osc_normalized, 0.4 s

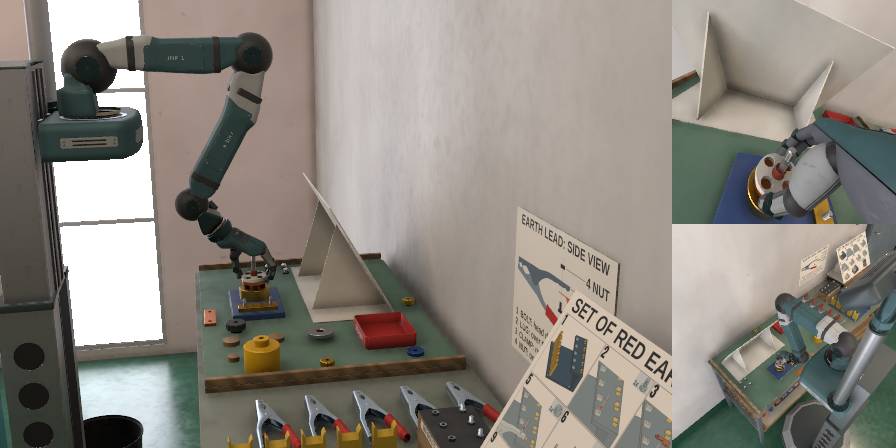R 393 44 85, 13 32 -94, 92 -38 0, 52, tips 15 11 124, 24 78 126, 6 78 125. Base. Camera 237 -1801 685, 18 95 -25, 98 -19 -1

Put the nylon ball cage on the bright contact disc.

[0.000, 0.000, 0.000, 0.000, 0.000, 0.000, -0.29, -0.014, -0.113, 0.006, 0.007, 0.081, 0.007, 0.000, 0.082, 0.007, 0.000, 0.000, 0.000]
